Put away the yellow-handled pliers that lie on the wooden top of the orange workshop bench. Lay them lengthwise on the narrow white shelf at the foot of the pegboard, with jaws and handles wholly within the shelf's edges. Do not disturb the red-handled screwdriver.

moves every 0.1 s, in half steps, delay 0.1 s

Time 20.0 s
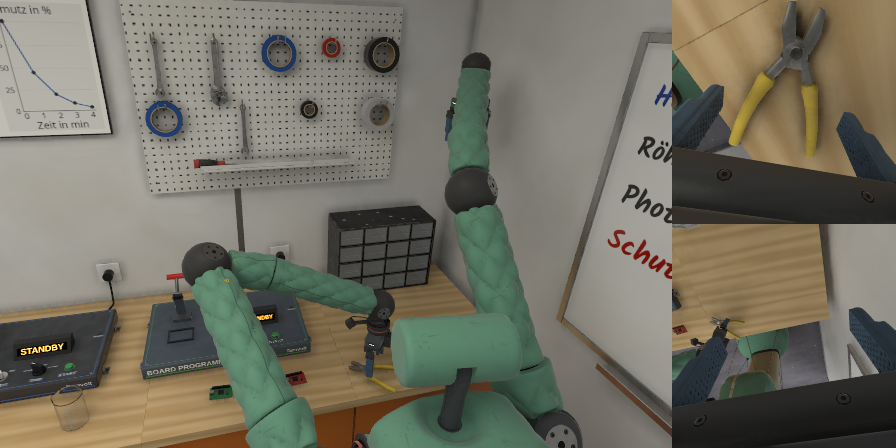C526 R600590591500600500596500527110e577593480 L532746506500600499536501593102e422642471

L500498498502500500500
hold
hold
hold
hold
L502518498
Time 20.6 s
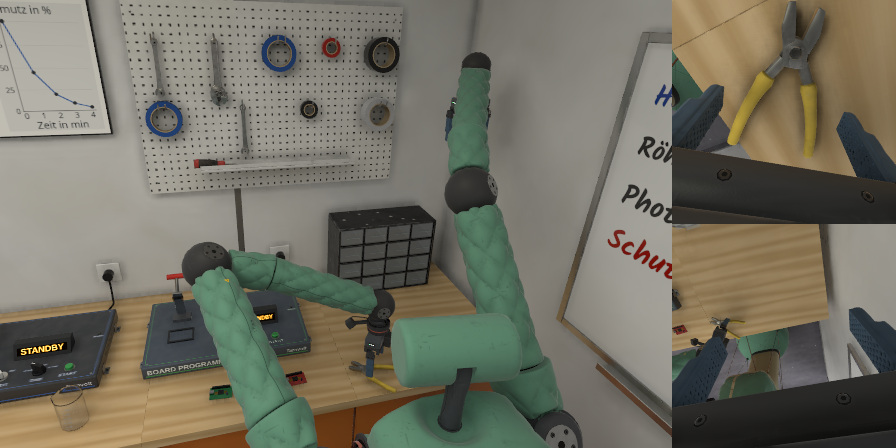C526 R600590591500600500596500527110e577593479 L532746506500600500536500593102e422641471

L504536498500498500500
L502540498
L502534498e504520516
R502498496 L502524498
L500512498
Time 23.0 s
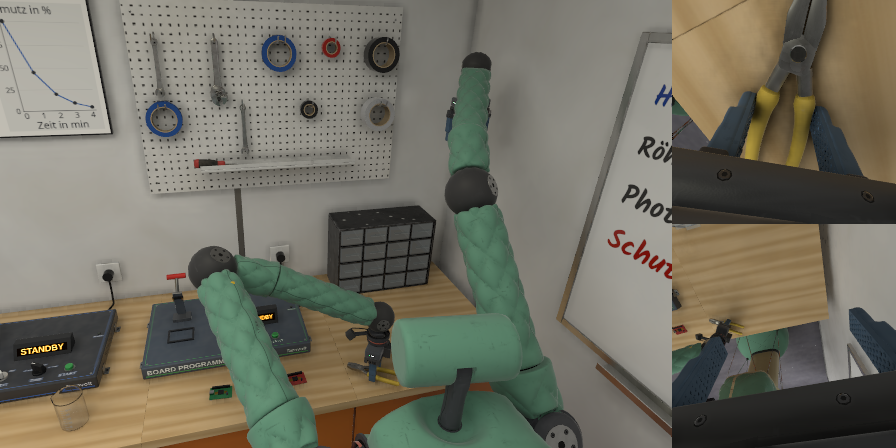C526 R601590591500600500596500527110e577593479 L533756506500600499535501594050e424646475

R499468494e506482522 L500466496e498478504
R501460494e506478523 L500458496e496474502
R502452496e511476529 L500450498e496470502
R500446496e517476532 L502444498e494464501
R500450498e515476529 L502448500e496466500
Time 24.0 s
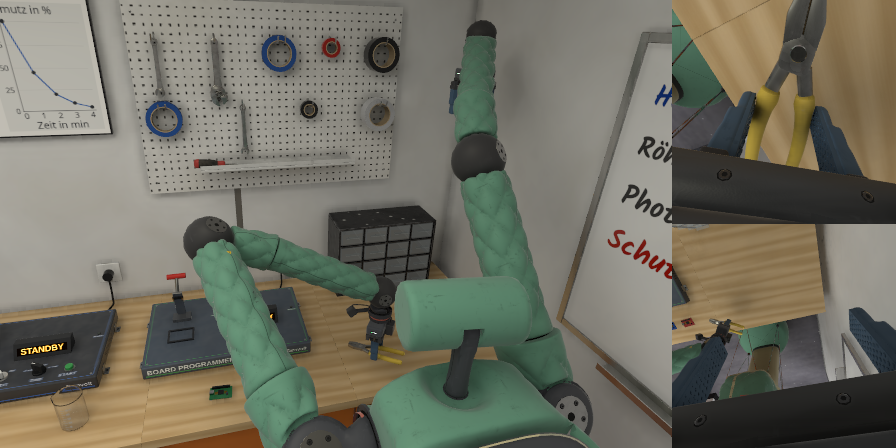C526 R600567591500600500596500527110e579573480 L533734506500600499535501594050e424626475

R500458496e507474525 L500458498e496470504
R500458496e507474525 L500456498e496468504
R500456496e509474525 L500454496e496468504
R500454496e511472527 L502452498e496466502
R501456494e511474527 L502454498e498468504
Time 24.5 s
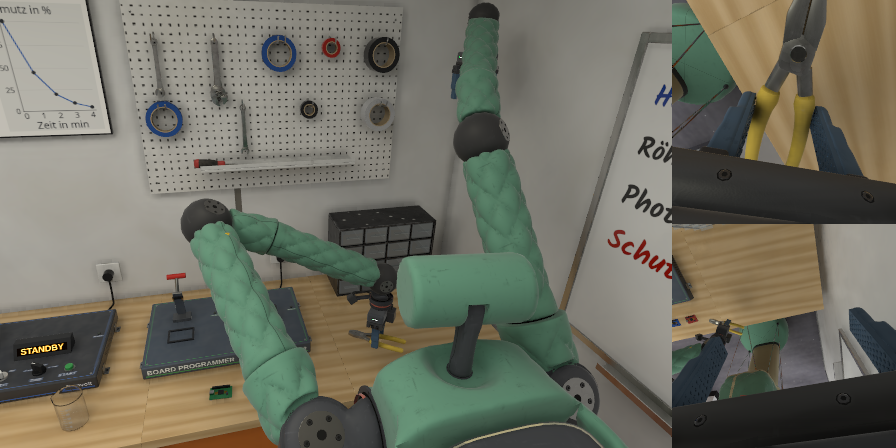C526 R600556591500600500596500527110e578562480 L533722506500600499535501594050e424614475

R501460494e509476525 L500460498e496472504
R500458496e511476527 L500458498e496472502
R500456496e511476527 L500456498e496470504
R500456496e509476527 L500454498e496468502
R500460496e509476527 L500458496e496470504
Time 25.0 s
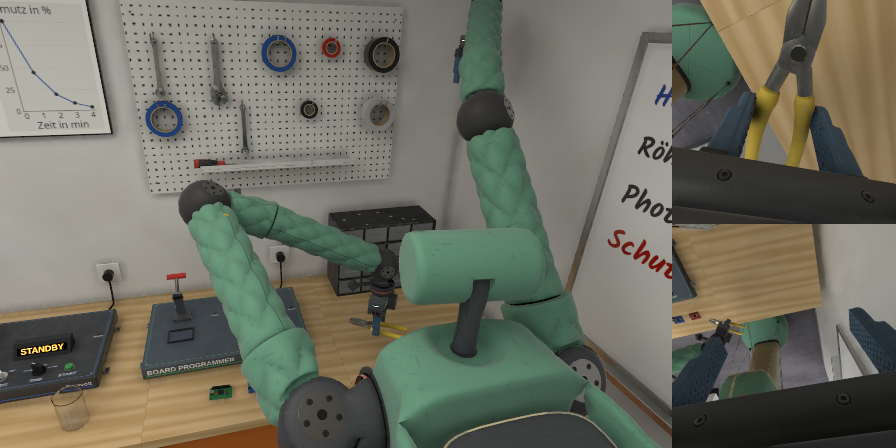C526 R601545591500600500596500527110e578550480 L533711506500600499535501594050e424603475

R500458496e509476527 L500456496e496470504
R499458494e509474527 L502456498e496470504
R499460494e507474525 L502460498e499472506
R500468496e502474524 L500468498e499474508
R500478496e504486524 L500476498e499484506
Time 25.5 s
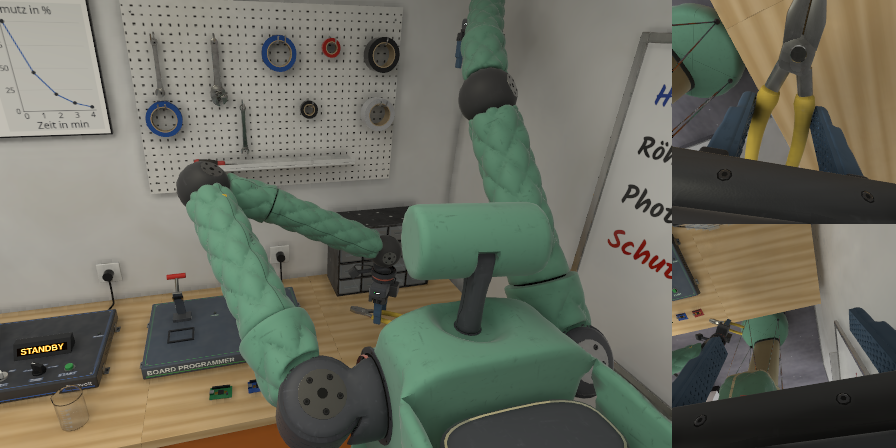C526 R601535590500600500596500527110e578539479 L533701506500600499535501594050e424592475

R500488496e509504527
R500494496 L500494498
hold
hold
L502494496
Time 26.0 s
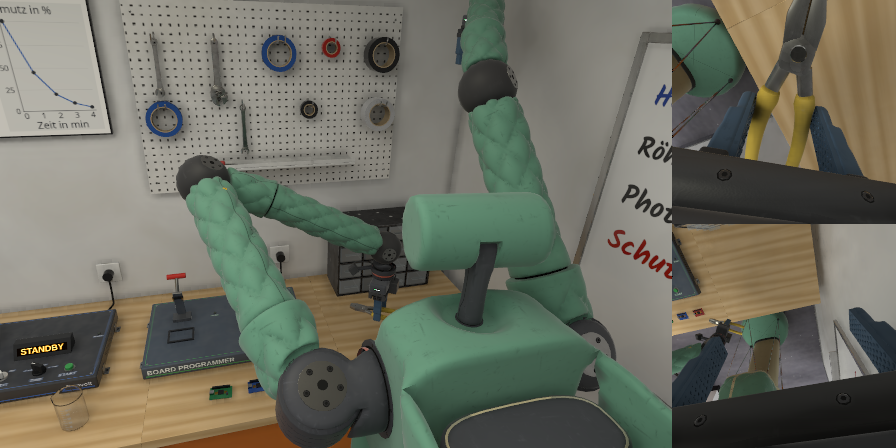C526 R600533591500600500596500527110e577535479 L533699506500600499535501594050e424589475

hold
L500480496
L498460498502498500500
L494436503502496500500
L491418507502494498500e481474470
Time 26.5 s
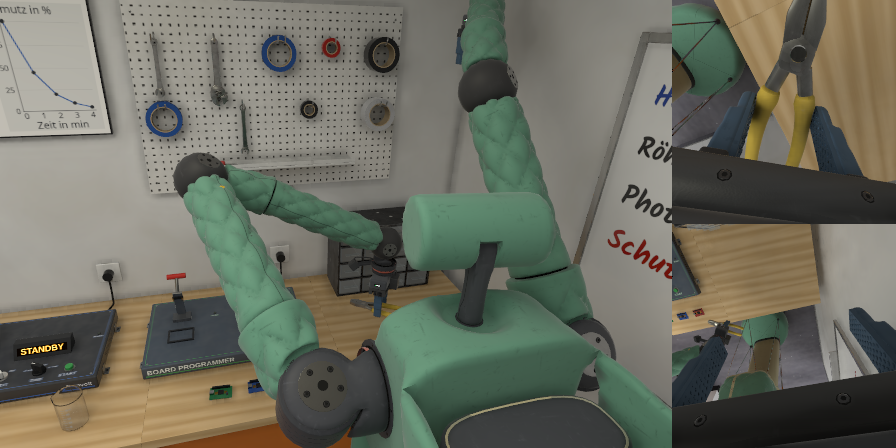C526 R601533591500600500596500527110e577535479 L533694506500600500534500594050e423587474

L483404516502492498500e478468462
L476400520504490500500e474472460
L469402527504490500500e472478461
L461404536504490500500e472482463
L456406543504488500500e474486464
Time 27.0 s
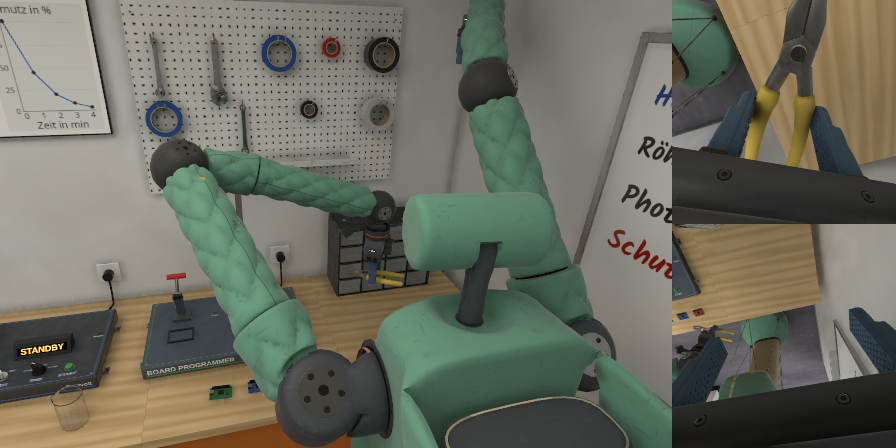C526 R601532590500600500596500527110e577535479 L526668512501600503526497596050e417577462

L452414547504486500500e477490468
L451418551504486500500e481494474
L449422555504486500500e484496479
L446428560506486499500e488496485
L446432562506486499500e493498491
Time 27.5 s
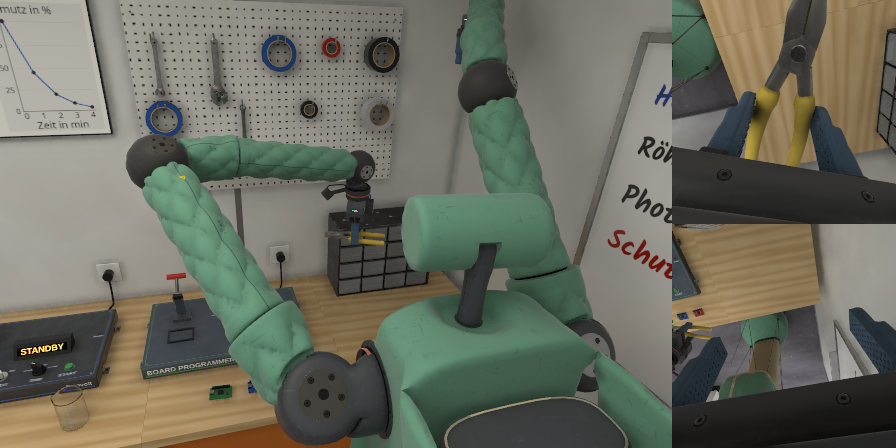C526 R600532591500600500596500527110e577535479 L514648525501600506515494599050e410572452

L444436564506486501500e498502498
L442438568506484501500e500502504
L445444570506484501500e505504512
L443446574506486501500e510506517
L443452576506486501500e514508523
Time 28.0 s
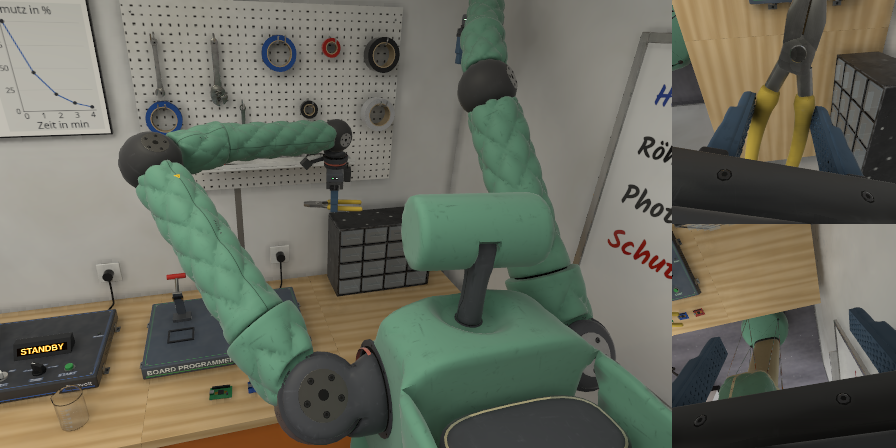C526 R600532590500600500596500527110e577535479 L496630547500599512499488599050e409570448

L443454578506486501500e519508528
L446458580504486502500e524510536
L446462584504488502500e528512541
L448466585506488501500e533514547
L450468587506488501500e537518553
